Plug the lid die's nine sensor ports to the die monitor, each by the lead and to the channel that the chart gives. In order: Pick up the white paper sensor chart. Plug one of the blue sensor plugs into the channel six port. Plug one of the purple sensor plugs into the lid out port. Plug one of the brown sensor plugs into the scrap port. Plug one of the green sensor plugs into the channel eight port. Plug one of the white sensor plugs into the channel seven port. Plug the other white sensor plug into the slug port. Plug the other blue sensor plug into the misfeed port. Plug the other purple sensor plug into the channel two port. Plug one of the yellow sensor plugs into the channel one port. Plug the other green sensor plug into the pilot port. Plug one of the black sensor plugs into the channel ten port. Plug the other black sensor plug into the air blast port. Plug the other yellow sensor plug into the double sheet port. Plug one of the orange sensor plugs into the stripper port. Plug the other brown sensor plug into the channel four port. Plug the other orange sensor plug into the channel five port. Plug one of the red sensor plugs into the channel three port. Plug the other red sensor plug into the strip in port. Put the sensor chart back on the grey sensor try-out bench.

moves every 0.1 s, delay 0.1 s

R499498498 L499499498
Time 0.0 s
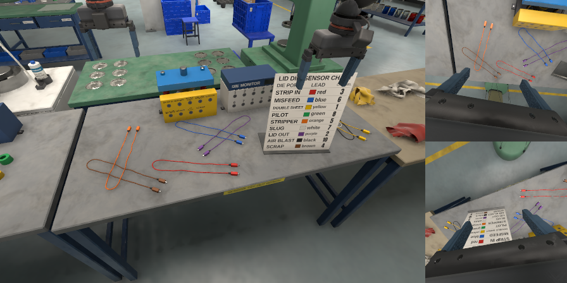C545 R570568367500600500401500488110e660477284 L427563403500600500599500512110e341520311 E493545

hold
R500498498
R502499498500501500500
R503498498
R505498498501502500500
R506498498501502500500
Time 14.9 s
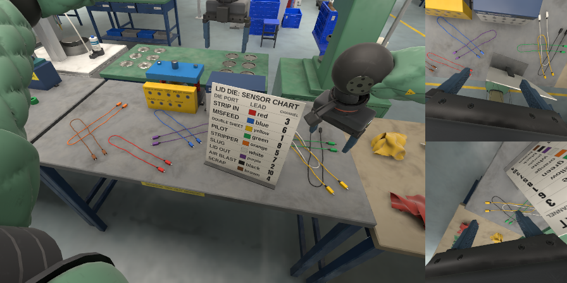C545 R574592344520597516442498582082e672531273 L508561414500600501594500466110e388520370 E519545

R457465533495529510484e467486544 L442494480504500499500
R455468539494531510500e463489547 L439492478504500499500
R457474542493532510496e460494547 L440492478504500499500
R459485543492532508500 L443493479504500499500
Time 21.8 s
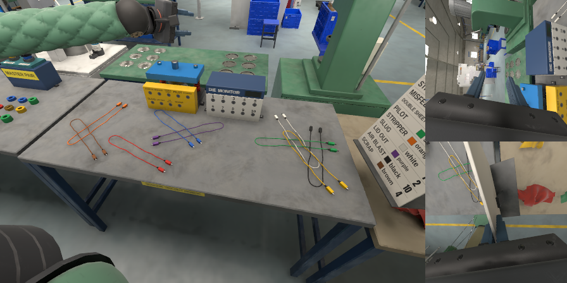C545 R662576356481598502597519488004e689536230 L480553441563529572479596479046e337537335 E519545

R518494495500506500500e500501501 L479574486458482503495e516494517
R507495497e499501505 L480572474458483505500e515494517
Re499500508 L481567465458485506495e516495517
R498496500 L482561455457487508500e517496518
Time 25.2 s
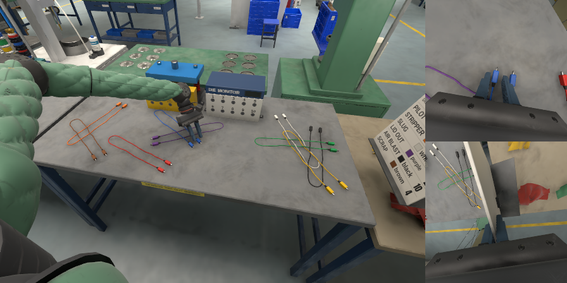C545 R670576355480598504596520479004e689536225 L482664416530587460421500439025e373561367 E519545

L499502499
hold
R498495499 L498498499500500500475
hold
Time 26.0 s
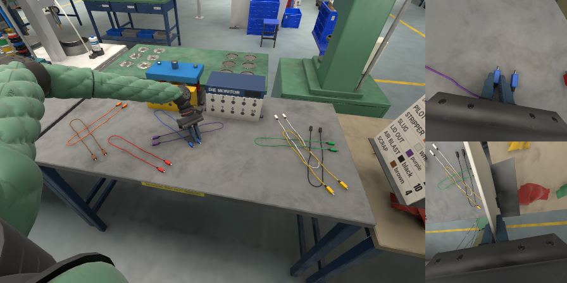C545 R670576355480598504596520479004e689536225 L482666415530586460421499439012e374562367 E519545

hold
hold
L500494502501494501500
L502488507502486503500
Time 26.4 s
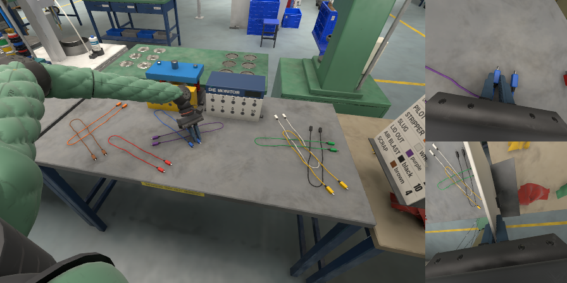C545 R670576355480598504596520479004e689536225 L482666416530587460421499439012e374562367 E519545

L504479513504474504500e498487500
L507472518504465505500e497480499
L508468522504459504500e497479499
L508468523503457503500e500478500
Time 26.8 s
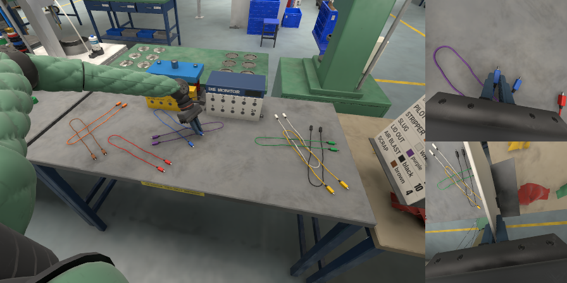C545 R670575354480598504596520479004e689537225 L485657422537590478451499413012e370556365 E519545

L507475522502457501500e504480502
L508479522502459500500e509481505
L507485520501461500500e513482507
L507489520501462500500e520481511
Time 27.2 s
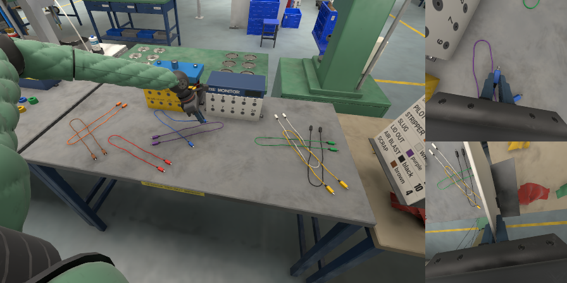C545 R670575355480598504596520479004e689536226 L488647431541591505509501400012e368546364 E519545

L507497518501463500500e523489513
L507500519501464500500e519506512
L507505519502463499500e515527511
L505509520503462498500e513543510
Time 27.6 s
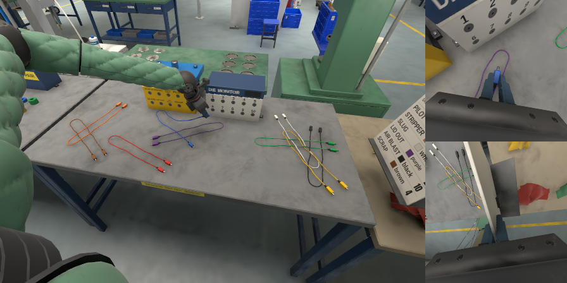C545 R670576355480598504596520479004e689536226 L492646440533591525557502418012e373541367 E519545

Re499501510 L506512522504461497500e517549511
L507515526506460495500
L509517526507462494500
R499496498500500501500 L508515521506473495500
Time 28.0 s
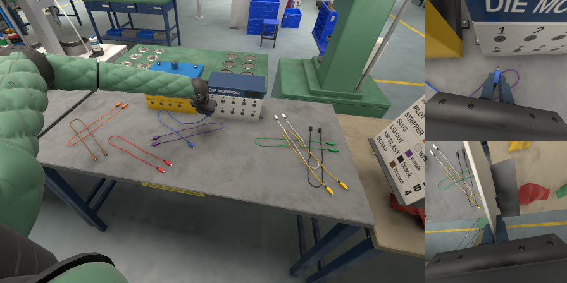C545 R670576355480598505596520479004e689537225 L495653449518588544592502460012e378557370 E519545

R499495499 L506510515503485497500
R498494499 L501504508502493499500
hold
L497498498500500500500
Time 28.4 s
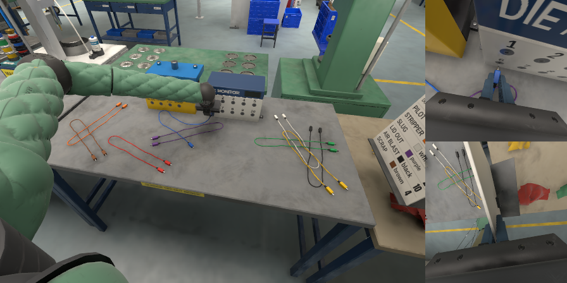C545 R670576354480598504596520479004e688537225 L497657455511585551598500479012e384563373 E519545

hold
hold
hold
L500499501
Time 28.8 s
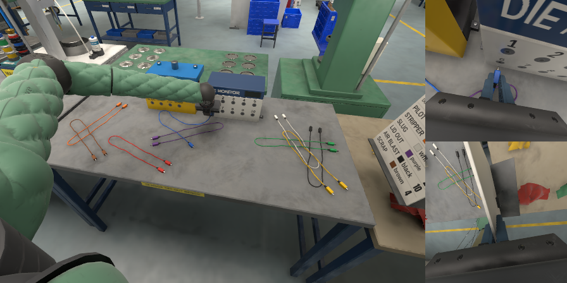C545 R670576355480598504596520479004e689537225 L497657455511585551598500479012e385563373 E519545

L500499501
L500499502499500500500
L500499504
L500498507
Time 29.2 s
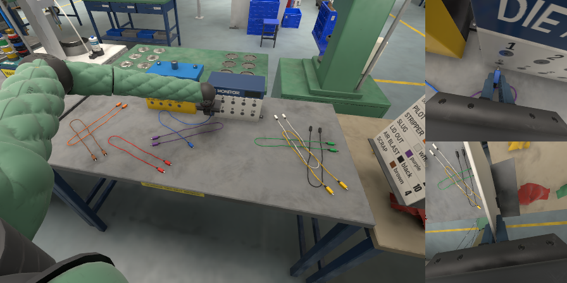C545 R670576355480598504596520479004e689537225 L498657456511586550598500479012e385563373 E519545

L501498508e514501506
L501499509e516501507
L501499511
L501499510
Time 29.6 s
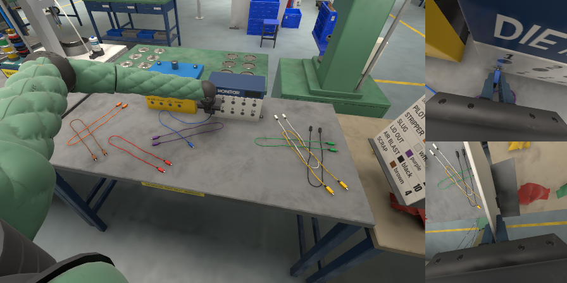C545 R670576355480598504596520479004e689537226 L498656459511586549598500479012e388562375 E519545

hold
hold
hold
L498499501
L498499498
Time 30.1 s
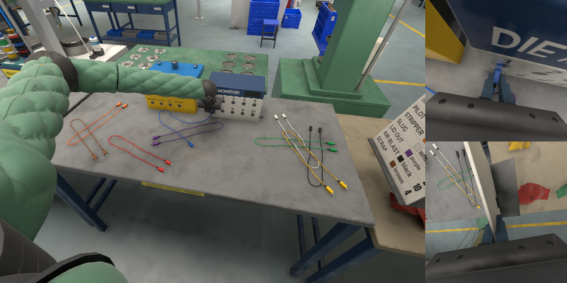C545 R670576355480598504596520479004e689537227 L499656460511586549598500479012e389562375 E519545

hold
hold
L499499498
hold
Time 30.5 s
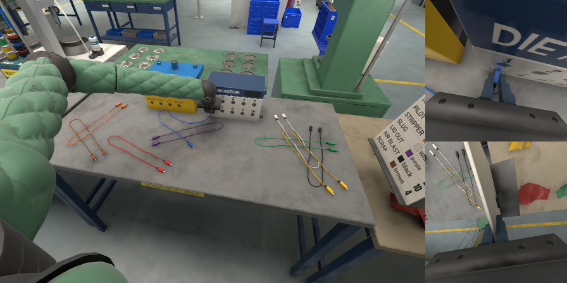C545 R670576355480598504596520479004e689537225 L498656459511586550598500479012e388562374 E519545

L499499498500500500513
hold
hold
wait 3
L498499498
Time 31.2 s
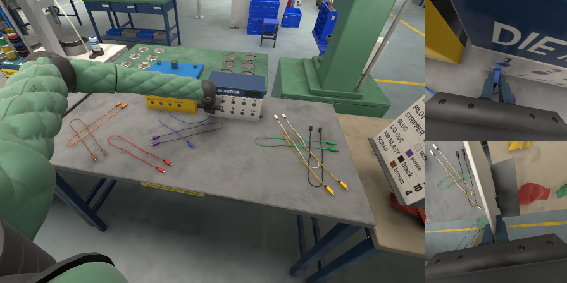C545 R670576354480598504596520479004e689537225 L498656459511586550598500479015e388562374 E519545

hold
L498498499
L497493496500503502500
L493487491499508505500
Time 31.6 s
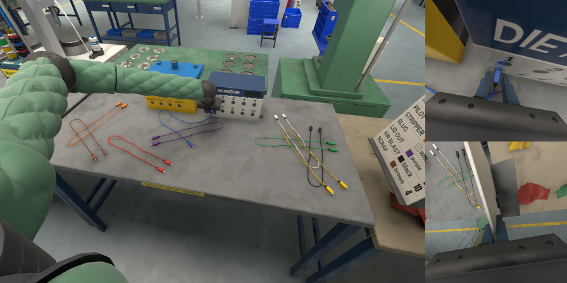C545 R670576355480598504596520479004e689537225 L498656459511586550598500478025e388562374 E519545

L486480484496517511500
Re498500511 L478476479493526517500e494475498
Re498499511 L473476476491535520500e492472497
Re498498511 L469480474490541522500e491476496
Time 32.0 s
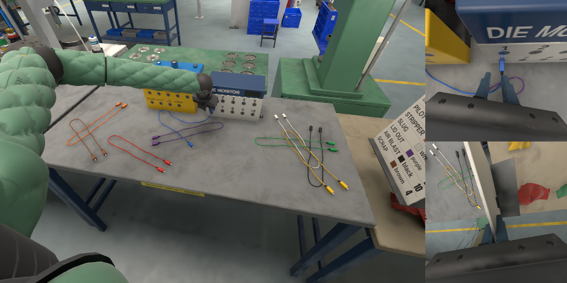C545 R670575354480598504596520479004e689536225 L492648452508590542587515452025e383555372 E519545

L467486476489543521500e493482496
L467490477487544519500e492487495
L467493479486544516500e495492497
L466495480486544514500e495495497
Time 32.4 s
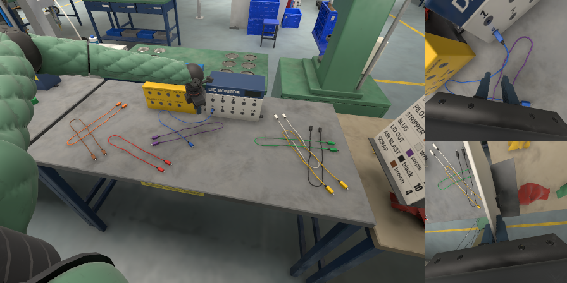C545 R670575355480598504596520479004e689536225 L480643443502597525538522410025e376545369 E519545

L466496481486545512500e495497497
L466498481485545510500e497500498
L466498482484546508500e497500498
L465500482483547506500e498503499
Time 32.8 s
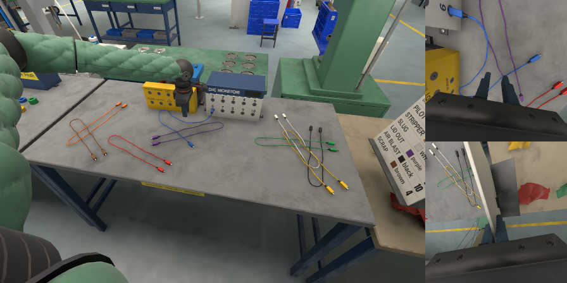C545 R670575355480598504596520479004e689536225 L467642436495600505473504404025e371543365 E519545

L464503483482547503500e496506498
L464505483481547501500e499508500
L464508484481546498500e499510500
L465510484480546496500e502511502
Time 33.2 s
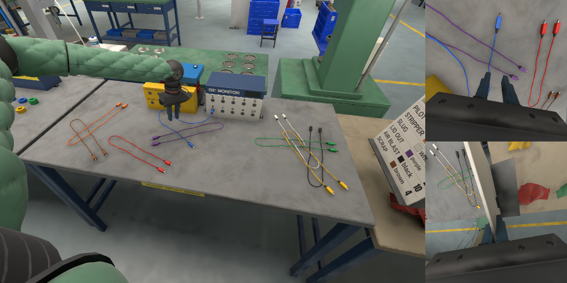C545 R670576355480598504596520479004e689536225 L453645429488598485420482443025e366544362 E519545

L465513485479546494500e504511503
L467517485479544492500e505515504
L468522486479542490500e506519505
L471525487480537489500e509518507
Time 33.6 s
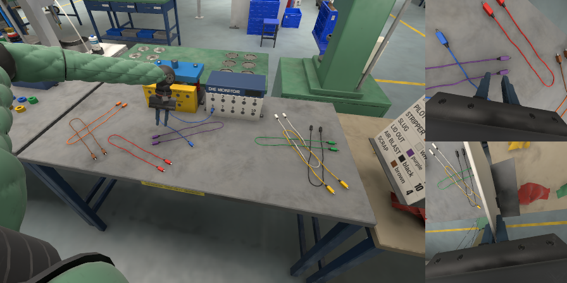C545 R670575355480598504596520479004e689536226 L439650423482592466402484508025e364548361 E519545

L478523490485527491500e511515508
L485518493490518494500
L493508497496509497500
L497503498
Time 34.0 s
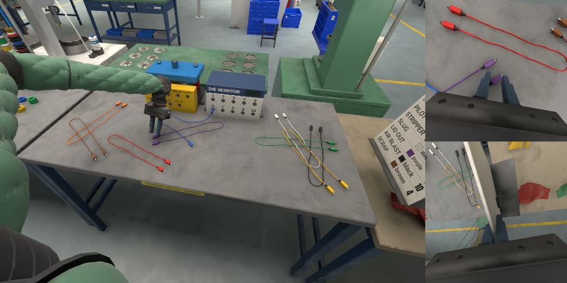C545 R670575355480598504596520479004e689536226 L431659420478587456410499543025e364553361 E519545

hold
L499498499500500500500
hold
hold
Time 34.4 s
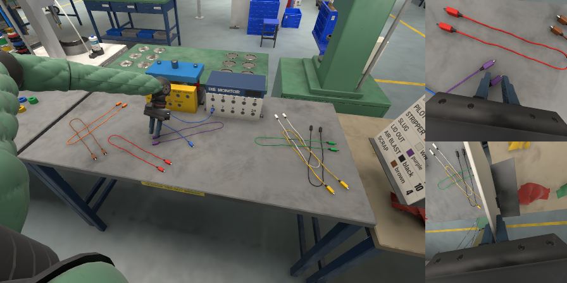C545 R670575355480598504596520479004e689536225 L431659420478587456411500545025e364554361 E519545

L499499499501496502500
L499499499503491505500
L499499499507481511500
L499498500511471517500e510498507
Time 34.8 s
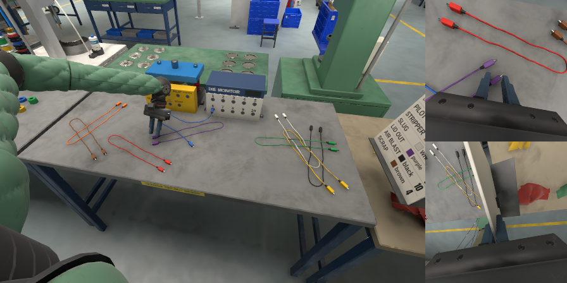C545 R670575355480598504596520479004e689536225 L431660420477587456407494537025e364554361 E519545

L499498500514462521500
L500498500516457523500e511495508
L499499499517455523500
Re498498511 L499498500517454523500e511495508
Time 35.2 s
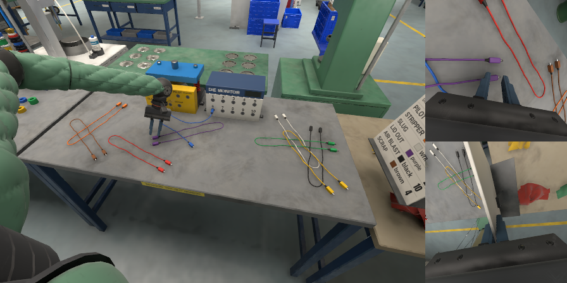C545 R670576355480598504596520479004e689536225 L431661420474588461409464480025e365553362 E519545

L498499500518454522500
L499498500518454522500
L499498499519454521500e505508504
L499498500520454521500
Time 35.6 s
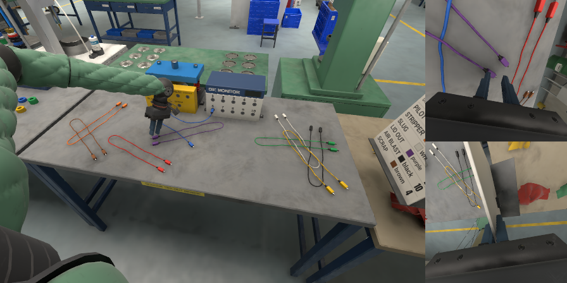C545 R670575355480598504596520479004e689535225 L431660421470589465456455423025e365550362 E519545

L498499500520455520500
L499498500521453519500
L499498499521454518500e509499506
L499498499521454518500
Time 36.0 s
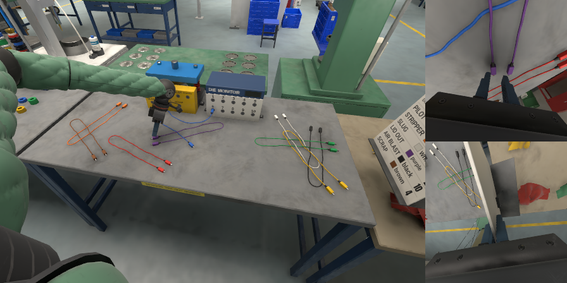C545 R670576355480598504596520479004e689535225 L431660421467590471524478405025e364551361 E519545

L499498500522454517500e510498507
Re499504511 L499499499522455516500
L499498500523454516500e509499506
L499499499523453515500
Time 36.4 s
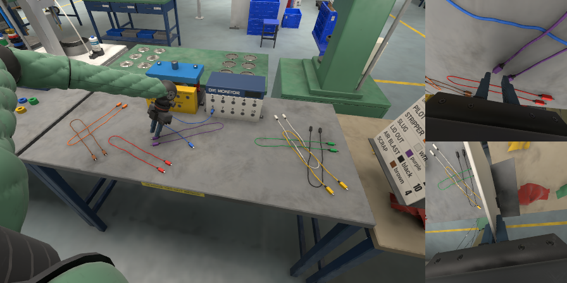C545 R670575355480598504596520479004e689536225 L431660421462589476578516440025e365550362 E519545

L499498500524454514500e509499506
L498500499525454514500
L499499500525455513500e509501506
L499499499525454513500
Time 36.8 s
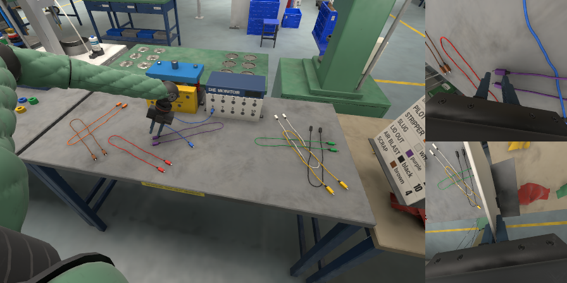C545 R670576355480598504596520479004e689536225 L431660421459589481590543508025e365549362 E519545

L499499499526454512500e509501506
L498499499527454511500
L498499500527455510500
L498500500527455510500e510504507
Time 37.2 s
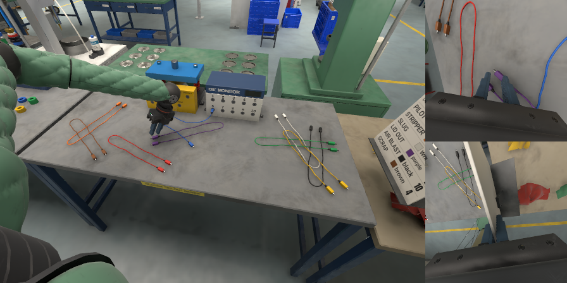C545 R670575355480598504596520479004e689536225 L431659421455588486554540574025e366548362 E519545

L499500500526457509500
L499499500525461507500
L498500499521469506500e502516502
L498499500514478504500
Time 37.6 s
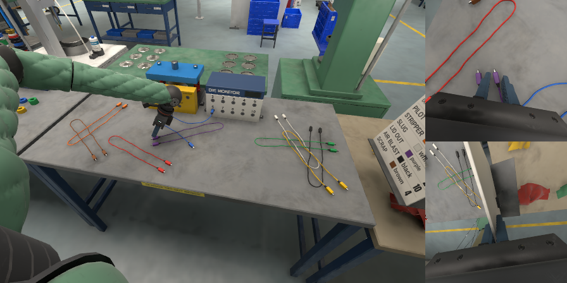C545 R670576355480598504596520479004e689536225 L431660422452587490498510599025e366550362 E519545

L498499500507489502500
L499498500
L499499499501499500500
hold
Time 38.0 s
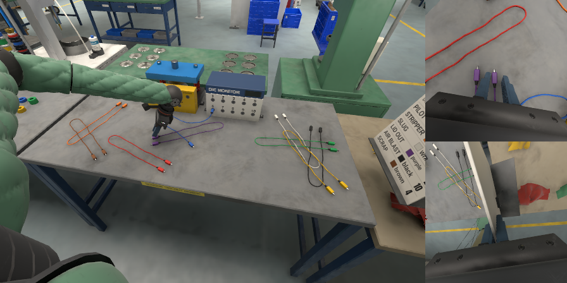C545 R670575355480598504596520479004e689536225 L431660422451587491483500599025e365552362 E519545

L499499499
hold
hold
L499505499500501500505
L499511499
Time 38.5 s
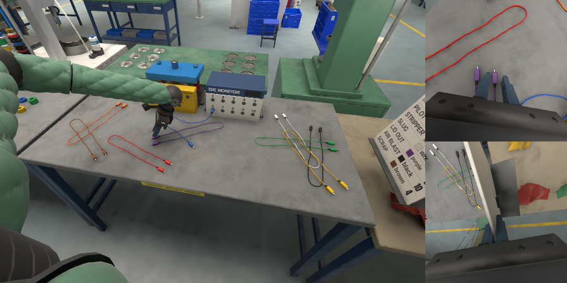C545 R670575355480598504596520479004e689536225 L431660422451587491483500599025e365552362 E519545

L499514499500501500500
L499513500
L499508499
hold
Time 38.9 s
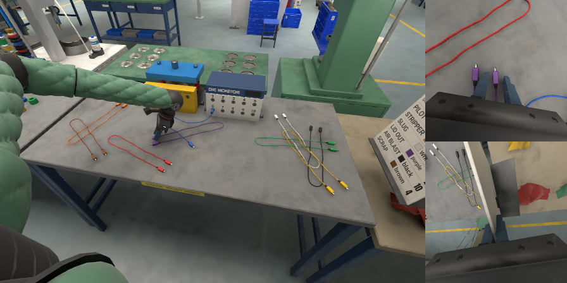C545 R670575355480598504596520479004e689536225 L431665422451587492484500599030e366555363 E519545

hold
L498498499500500500497
hold
L499499499500500500497
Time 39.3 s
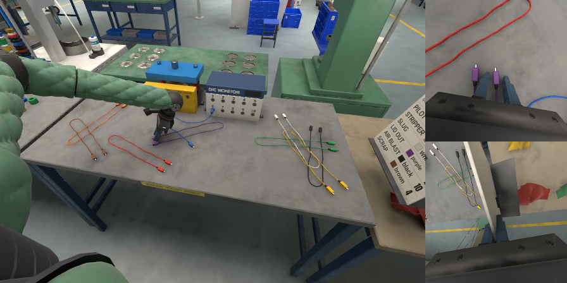C545 R670575355480598504596520479004e689536225 L431666422451587492484500599027e366555363 E519545

hold
L499499500500500500497
hold
L499499499500500500497
